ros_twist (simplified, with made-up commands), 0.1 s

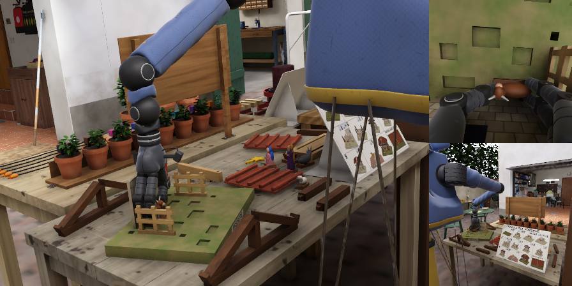R 625 166 60, -1 0 -100, -41 91 0, 47, tips 0 -16 177, 15 54 179, -15 54 179. Base. Camera -316 941 554, 66 -71 -26, -75 -66 -9

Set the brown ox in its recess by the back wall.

twist: {linear: {x: 0.000, y: 0.000, z: 0.000}, angular: {x: 0.00, y: 0.00, z: 0.00}}
gripper: {position: 0.062}
thumb: {thumb_x: 0.000, thumb_y: 0.000, thumb_z: 0.000}
index: {index_x: 0.000, index_y: 0.020, index_z: -0.010}
middle: {middle_x: 0.000, middle_y: 0.000, middle_z: 0.000}
cmd_vel: {linear: {x: 0.000, y: 0.000}, angular: {z: 0.00}}
